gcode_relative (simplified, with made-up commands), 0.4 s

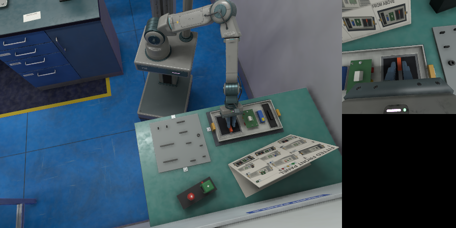R 445 491 58, 53 23 -82, 39 -92 0, 18. Base. Camera 878 271 1176, -36 -10 -93, -19 98 -3

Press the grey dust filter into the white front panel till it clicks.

G91 G1 X-32.0 Y-13.7 Z59.6 A-0.9 B1.3 C2.1 S17.7
